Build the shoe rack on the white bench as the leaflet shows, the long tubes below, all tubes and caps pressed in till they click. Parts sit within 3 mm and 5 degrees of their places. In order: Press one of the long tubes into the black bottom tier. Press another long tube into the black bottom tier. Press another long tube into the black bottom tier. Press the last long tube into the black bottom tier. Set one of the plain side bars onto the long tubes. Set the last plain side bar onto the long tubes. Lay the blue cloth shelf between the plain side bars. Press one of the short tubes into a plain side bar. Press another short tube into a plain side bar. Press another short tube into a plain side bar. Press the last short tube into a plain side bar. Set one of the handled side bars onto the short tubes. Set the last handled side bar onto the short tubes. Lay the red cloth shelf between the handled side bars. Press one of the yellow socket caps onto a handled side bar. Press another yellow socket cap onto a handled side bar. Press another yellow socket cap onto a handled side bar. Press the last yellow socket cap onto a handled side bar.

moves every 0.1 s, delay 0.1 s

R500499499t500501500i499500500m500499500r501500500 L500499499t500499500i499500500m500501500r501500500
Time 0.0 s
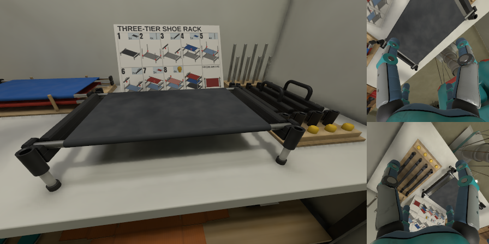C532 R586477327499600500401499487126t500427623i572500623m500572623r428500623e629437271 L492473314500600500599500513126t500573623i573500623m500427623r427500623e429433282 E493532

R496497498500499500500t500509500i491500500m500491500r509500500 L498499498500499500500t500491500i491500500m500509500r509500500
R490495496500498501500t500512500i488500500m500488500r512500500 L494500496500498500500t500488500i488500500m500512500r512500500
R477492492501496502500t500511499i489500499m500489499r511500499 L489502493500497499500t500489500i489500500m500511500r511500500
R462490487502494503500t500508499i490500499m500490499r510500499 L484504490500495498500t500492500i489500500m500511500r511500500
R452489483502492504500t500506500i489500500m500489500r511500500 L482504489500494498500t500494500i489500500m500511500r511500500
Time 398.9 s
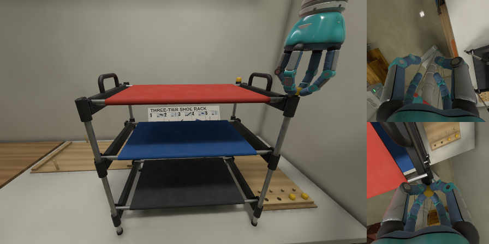C523 R562515325500600500545500411013t500488621i514500621m500514621r488500621e628456298 L414501257482598491456500590040t500527623i527500623m500473623r474500623e371453212 E474523

R501509499t502531473i457501443m502457443r539502462
R501512499t502531474i457501444m502457444r539502463
R501513500t500533468i456500449m500457450r541500450
R502513500
hold
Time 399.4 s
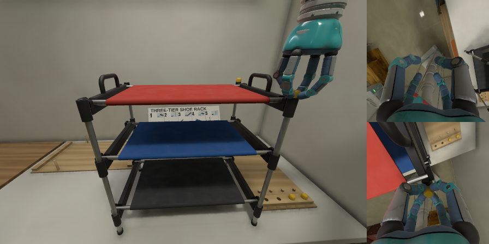C523 R562517326500600501545501411012t500489620i514500621m500514620r489500620e628457299 L414501257482598491456500590040t500527623i527500623m500473623r474500623e372453212 E474523

hold
Rt500532469i456500450r541500452
R502510500t500519487i471500480m500471480r527500480
R502505500t500500501i499500500m500499500r501500500
R501500500t500499500i501500500m500501500r499500500
R501497500t500498500i501500500m500502500r499500500
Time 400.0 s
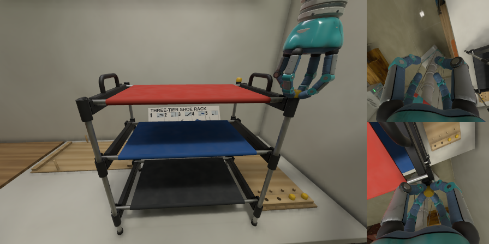C523 R562516325500600500546500411017t500487621i517500622m500516621r487500621e628457298 L414501257482598491456500590040t500527623i527500623m500473623r474500623e371453212 E474523

R501496500t500497499i502500499m500502499r498500499
Rt500491500i507500500m500507500r491500500
Rt500489501i510500501m500511501r487500501
Rt500490502m500509502r488500502
Rr493500502
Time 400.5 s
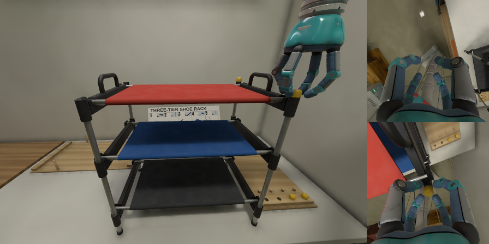C523 R562515325500600500545500411035t500477622i524500622m500525622r477500621e628457298 L414501257482598491456500590040t500527623i527500623m500473623r474500623e371452211 E474523

R500498499t500502501i498500501m500498501r502500501
R500492499i497500501r503500501
R501486499m500496500r504500500
R502483501500501500500t500508497i488500496m500488496r512500496
R505485505499503499500t500501500i499500500m500498500r501500500
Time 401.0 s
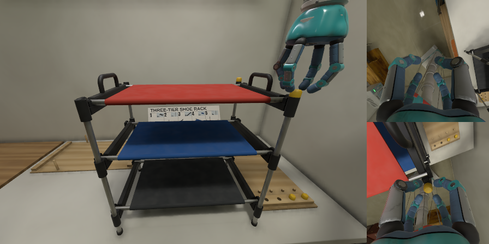C523 R562512325500600500545500411033t500477623i524500623m500524623r477500623e628456298 L414501257482598491456500590040t500527623i527500623m500473623r474500623e371453211 E474523

R517492517498507497500t500499501r499500501
R528500528496510495500e501499499
R535508533496512494500
R535512533496513494500t500499500
R535517532496513493500
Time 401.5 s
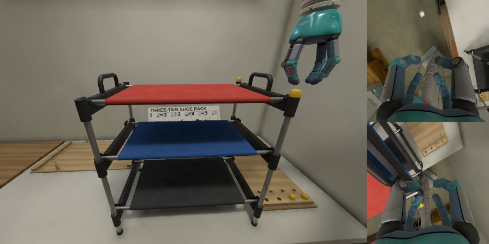C523 R577512340507599492527490404031t500478623i523500623m500522623r478500623e628456298 L414501257482598491456500590040t500527623i527500623m500473623r474500623e371453211 E474523

R535520532497513493500
R535523530498513493500
R533526527499513494500
R532530524500513495500
R530534520501512496500
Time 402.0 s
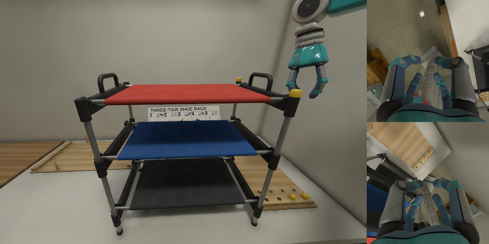C523 R594524354515598485503484401032t500477623i523500623m500522623r478500623e626461303 L414501257482598491456500590040t500527623i527500623m500473623r474500623e371453211 E474523

R525540514502512497500
R520544507503513498500
R516547500504513499500
R512548494505512500500e502511500
R509548490505512501500
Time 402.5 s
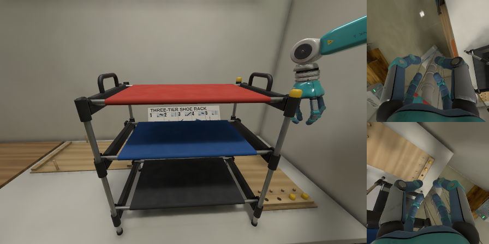C523 R606551359515598486476490403032t500477623i523500623m500522623r478500623e625471306 L414501257482598491456500590040t500527623i527500623m500473623r474500623e371453211 E474523

R506548488505513502500
R504549486505513503500
R503548485506513503500
R502547483506513503500
R500547482506512504500
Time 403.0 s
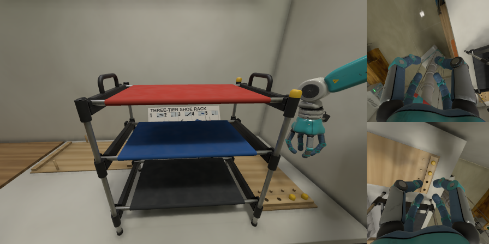C523 R608578352508599493453497412032t500477623i523500623m500522623r478500623e626480305 L414501257482598491456500590040t500527623i527500623m500473623r474500623e371453211 E474523

R499547482505513504500
R499546483504513504500
R499542485504511503500
R499534489503509502500e495519501
R499524493502506502500
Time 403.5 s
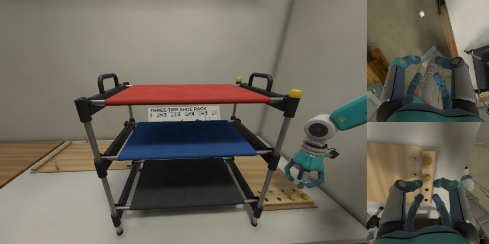C523 R607600345501600499437500423032t500477623i523500623m500522623r478500623e626490304 L414501257482598491456500590040t500527623i527500623m500473623r474500623e371453211 E474523

R500515497501503501500
R500507499
R500502500
hold
hold
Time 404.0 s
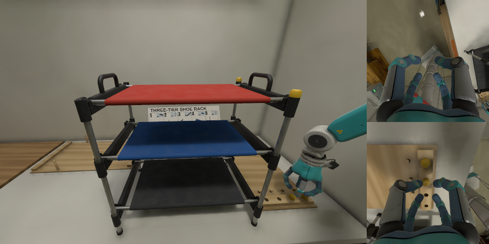C523 R607607344500600500433500426032t500477623i523500623m500522623r478500623e624496305 L414501257482598491456500590040t500527623i527500623m500473623r474500623e371453211 E474523

hold
R499502501
R498506502
R497512502
R498516502
R499517501
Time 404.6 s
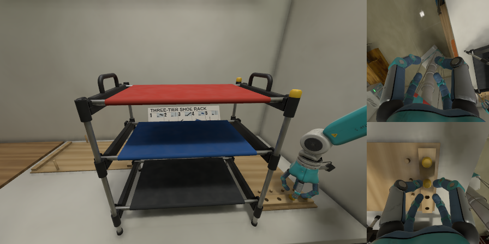C523 R606612345500600500433500425032t500477623i523500623m500522623r478500623e621501306 L414501257482598491456500590040t500527623i527500623m500473623r474500623e371453211 E474523

R500514500
R500509499
R500505499
R500502499
hold
